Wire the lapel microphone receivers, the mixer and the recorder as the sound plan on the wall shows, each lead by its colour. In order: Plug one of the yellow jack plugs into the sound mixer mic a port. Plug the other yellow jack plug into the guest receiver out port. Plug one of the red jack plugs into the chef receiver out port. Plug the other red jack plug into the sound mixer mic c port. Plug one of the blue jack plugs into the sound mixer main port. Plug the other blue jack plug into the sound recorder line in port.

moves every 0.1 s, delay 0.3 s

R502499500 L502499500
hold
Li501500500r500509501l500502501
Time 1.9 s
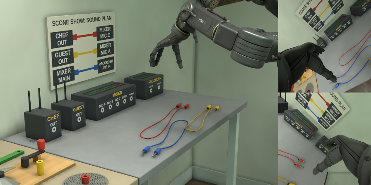C514 R554552705500600500415500552081t513490603i518589604m503590605r489590602l476588586e642502727 L526561601500600500585500448081t513510603i518411604m503410605r489410602l476412586e577536522

Lm501500500r500536496l502520506
Li502500500m502500500r502554473l505545497
Lr502545457l506552473
Lr502521461l504534460
hold
Ll500500488
Li500501500r500500496l500499495
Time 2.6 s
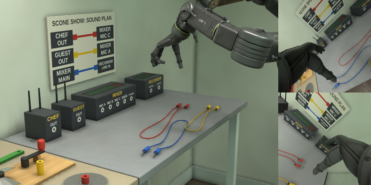C514 R554552705500600500415500552081t513490603i518589604m503590605r489590602l476588586e642501727 L526561601500600500585500448081t513510603i519411604m505410605r491463579l480456583e577536522

L504501505t500494501i500509501m500506500
L508505513t500489501i500514501m500512500
L516513527500499500500t500488501i500514501m500512500
L524521544t500487500i500512500m500512500
L532528558501498500500t500488500i500511500m500512500
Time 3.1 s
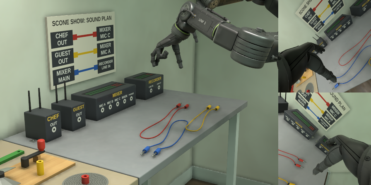C514 R554552705500600500415500552081t513490603i518589604m503590605r489590602l476588586e642501727 L526561601500600500585500448081t513509604i520414605m505412605r491467556l482467550e577536522

L537533567501498500500t500487500i500511500m500512500
L540535571501498500500t500487500i500511500m500512500
L542536573501498499500t500489500i500505500m500511500
L543537574502498499500t500497500i500504500m500505500
L543537574t500497500m500504500
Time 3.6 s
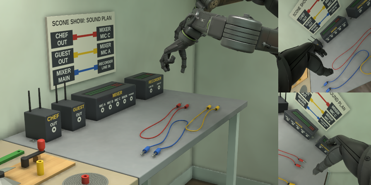C514 R554552705500600500415500552081t513490603i518589604m503590605r489590602l476588586e642502727 L535570618500600500587500450045t513490605i520434606m505431605r491467556l482467550e570526531

L543537575502498499500t500496499i500505499m500502499e471488603
L543537575t501485497i499509498m500507498r500499498l501500499e480494607
L543537575502498500500t500497499i500502499m500502499r500499500l501500500e489503608
L543537574502498500500t500503501i500497501m500499501e497514604
L542536574502498500500r500500501l500500501e507517600
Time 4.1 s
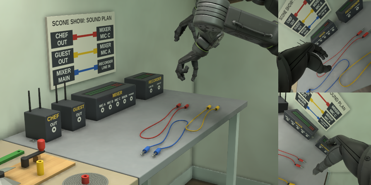C514 R554552705500600500415500552081t513490603i518589604m503590605r489590602l476588586e642501727 L550584646501600500588499453026t513480604i520442605m505442605r491467556l482467550e555515564

L542537574502498500500e516523596
L541538572502498500500e523530590
L540539570502498500500e527538581
L534541559502498500500e525541564
L526542545e520549547
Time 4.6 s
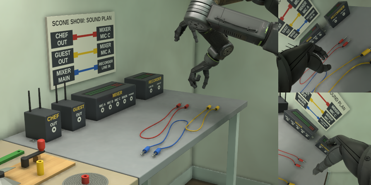C514 R554552705500600500415500552081t513490603i518589604m503590605r489590602l476588586e642501727 L566599674501600501589499455024t513479605i520442606m505443605r492466556l482467550e555518605

L517539527502499500500e510548525
L509531513502499500500e504543512
L503521504
hold
hold
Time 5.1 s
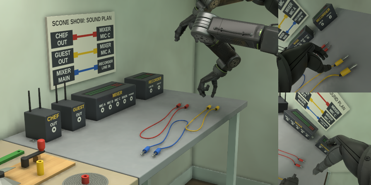C514 R554552706500600500415500552081t513490603i518589604m503590605r489590602l476588586e642501727 L579615696502600502590499457025t513479605i520442606m505442605r492466556l482467550e564534629

hold
hold
hold
hold
hold
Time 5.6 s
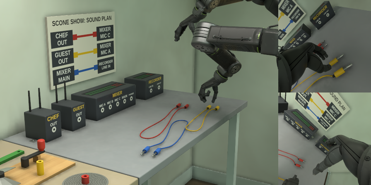C514 R554552706500600500415500552081t513490603i518589604m503590605r489590602l476588586e642501727 L580620698502600503591500458025t513479605i520442606m505442605r492466556l482467550e564541630

hold
hold
L501499498
hold
hold
L500499499
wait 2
L501503501
L501507502e501514501
L501513504e500523499
L500517504500499500500
R500500499 L500519503
L500517501e501521498
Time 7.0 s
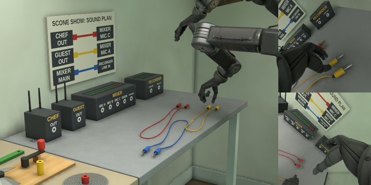C514 R554552706500600500415500552081t513490603i518589604m503590605r489590602l476588586e642501727 L580621698501600503591500458025t513479605i520442606m505442605r492466556l482467550e564542630

L501513499
L501509499
hold
hold
hold
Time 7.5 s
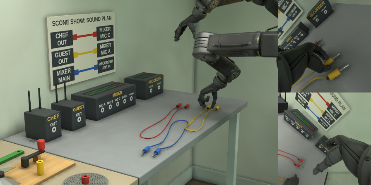C514 R554552706500600500415500552081t513490603i518589604m503590605r489590602l476588586e642502727 L580627699502600503591500459025t513479605i520442606m505442605r492466556l482467550e565550630

Lm500499500
Li501500499
hold
Lt500496500i500504500m500502501
L500500499t500494500m500504500
Li500504500m500505500
Lt500494500i500505500m500505500
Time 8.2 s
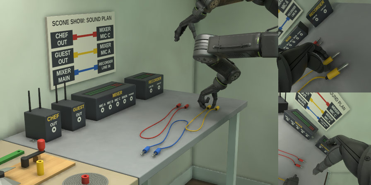C514 R554553706500600500415500552081t513490603i518589604m503590605r489590602l476588586e642502727 L580628699501600503591500459024t513479605i520442605m505442605r492466556l482467550e565551630

R501499499 Lt500494500i500505500m500505500
Lt500494499i500505500m500505500
L500500499t500497499i500501500m500505500
Lt500494498i499502499m500501499
Lt501488496i499505498m500503498r500500498l500500499
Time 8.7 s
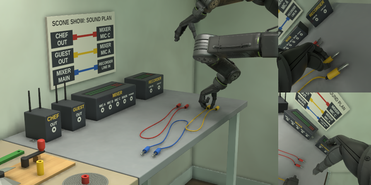C514 R554552706500600500415500552081t513490603i518589604m503590605r489590602l476588586e642502727 L580628699502600503591500458013t513474605i520449606m505449605r492466556l482467550e565551630

Lt501482494i499508497m500505497l500500498
Lm500507497r500500497l501500498
Ll501500498
L501498499t502484495r500500498l501500498
L501491498m499507497r500500498
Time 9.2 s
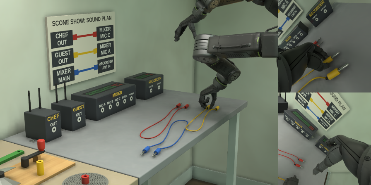C514 R554552706500600500415500552081t513490603i518589604m503590605r489590602l476588586e642502727 L580628699501600503591500459010t513472604i520450605m505449605r492466554l482467549e565551630

L499481496500498500500e497480499
L490468484500491498500r500500498l500500498e493462495
L480461470499482495500e490443487
L469463454498474492500e488437478
L461470442498468490500r500499498l500499498e485445467
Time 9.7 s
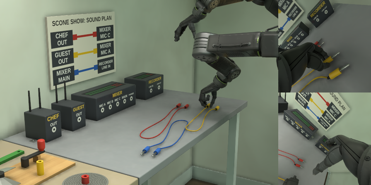C514 R554553706500600500415500552081t513490603i518589604m503590605r489590602l476588586e642502727 L579625699502600503591500460010t513472605i521450605m505449605r492466551l483467547e564550630

L455479435498465489500e480461454
L453487431499464489500e480469448
L452493430500465489500e481478444
L453497429501465489500r500499499l500499499e482486438
L453498428502466490500e483495432
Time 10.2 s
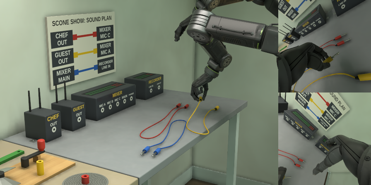C514 R554552706500600500415500552081t513490603i518589604m503590605r489590602l476588586e642501727 L566613681511599504599489495010t513472605i521450605m505449605r492466549l482466544e559529620

L453499427503466490500e486501428
L453500427504466491500e491503427
L454501427505465491500r499499499e496509425
L455501428506466491500
L455500428507466492500
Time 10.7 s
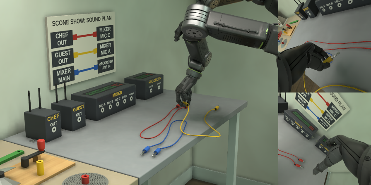C514 R554552706500600500415500552081t513490603i518589604m503590605r489590602l476588586e642501727 L547612654521597515589474538010t513472605i521450605m505449605r492465548l482465543e551524596

L455500429507466493500
L455500429508466494500
L456500430508466495500e516512447
L459499433508467496500e517510454
L464499440508470497500e515509464
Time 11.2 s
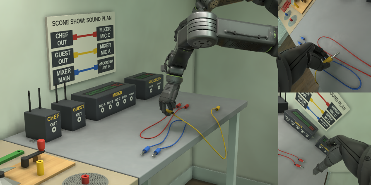C514 R554552705500600500415500552081t513490603i518589604m503590605r489590602l476588586e643502727 L528612627521592534559460570010t513472605i521450605m505449605r491464547l482465543e551528566

L470499450507474498500
L479499463505480499500
L486498475503486499500
L493498486502492500500
hold
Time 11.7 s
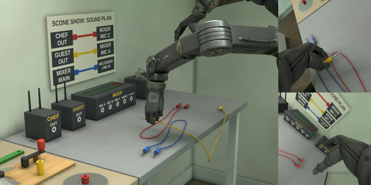C514 R554552705500600500415500552081t513490603i518589604m503590605r489590602l476588586e642501727 L512612604509586550524449583010t513472605i521450605m505449605r491464547l482465543e557532548

hold
hold
hold
Lt503484495i498508497
hold
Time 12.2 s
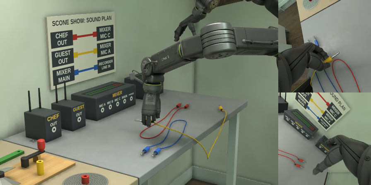C514 R554552705500600500415500552081t513490603i518589604m503590605r489590602l476588586e642501727 L509612599505585553516447583010t513472605i521450605m505449605r491464547l482465543e559534544

L502499501
L502499502
hold
hold
hold
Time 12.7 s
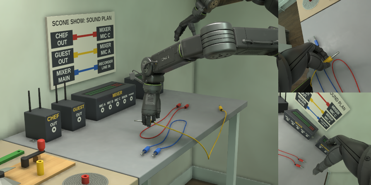C514 R554552705500600500415500552081t513490603i518589604m503590605r489590602l476588586e642501727 L509612599505585553516447583010t513472605i520450605m505449605r491464547l482465543e559534544

hold
B501502496
B504508484
B509516468
B513524452
B516530440
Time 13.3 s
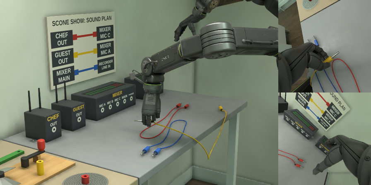C514 R554552706500600500415500552081t513490603i518589604m503590605r489590602l476588586e643501727 L509612600505585553516447583010t513472605i520449605m505449605r491464547l482465543e558534544

B518533434
B519534433
B518532436
B515528444
B511521457
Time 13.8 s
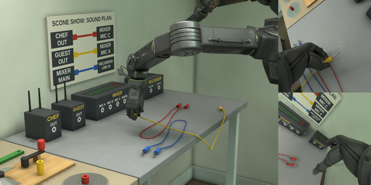C514 R558553718500600500426500567081t513490603i518589604m503590605r489590602l476588586e649502723 L495612622514585551531447579010t513472605i520449605m505449605r491464547l482465543e534534559

B507513473
hold
hold
L503498499
hold
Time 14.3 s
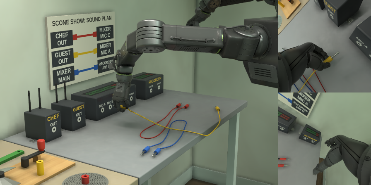C514 R564553729500600500439500579081t513490603i518589604m503590605r489590602l476588586e656501717 L485612646523585548545447572010t513472605i520449605m505449605r491464547l482465543e512534577

hold
hold
Lt501485495m500508496
hold
hold
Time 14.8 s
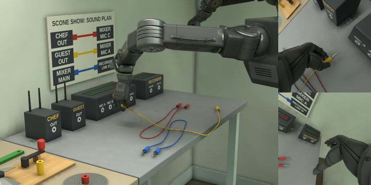C514 R565552729500600500439500579081t513490603i518589604m503590605r489590602l476588586e655501717 L485612646523585548545447572010t513472605i520449605m505449605r491464547l482465543e512534577

hold
hold
L499503503
L497507506
L494513511500501500500e497509516
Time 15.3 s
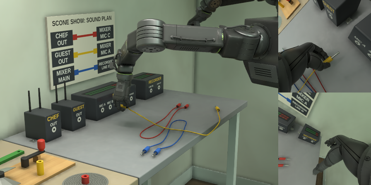C514 R565552729500600500439500579081t513490603i518589604m503590605r489590602l476588586e656501717 L485612646523585548545447572010t513472605i520450605m506450605r491464547l482465543e512534577

L492517513e496513521
L492516512500501500500
L494512510
hold
hold
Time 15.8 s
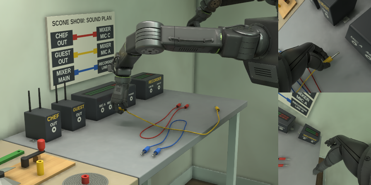C514 R565552729500600500439500579081t513490603i518589604m503590605r489590602l476588586e655501717 L483616650524585548545447572010t513472605i520450605m506450605r491464547l482465543e511536581

L501500500
hold
hold
L499500501
L496502503
L489503507
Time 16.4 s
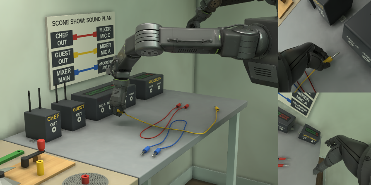C514 R565552729500600500439500579081t513490603i518589604m503590605r489590602l476588586e655501717 L482619651524584548545447571010t513472605i520450605m506450605r491464547l482465543e510538584

L484505511
L481504513
L483502512
L487500509
L491499506
